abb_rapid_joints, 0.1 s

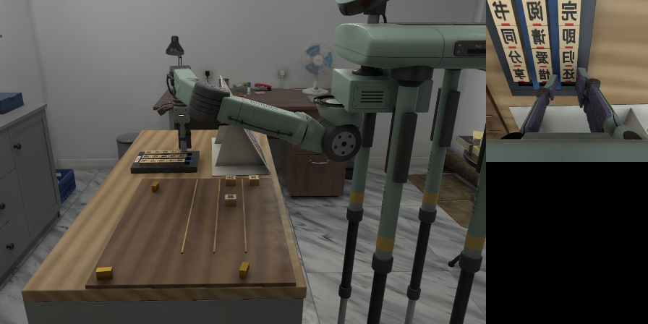R joints -12 107 89 88 73 91 -78, 688 -305 56, 0 0 -100, 4 -100 0, 33. Torso joints 609. Base. Camera 488 1073 508, -1 -94 -35, -100 1 0
MoveAbsJ [-11.9,107.1,89.4,87.8,72.9,91.3,-78.3], vmax, fine, tool0;
g_MoveTo 33.2;
Set_torso [609.1];
Set_base [0.0,0.0,0.0];

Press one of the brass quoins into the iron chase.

MoveAbsJ [-17.4,108.2,87.0,90.5,71.7,92.9,-75.1], vmax, fine, tool0;
g_MoveTo 40.2;
Set_base [0.0,-0.1,0.0];
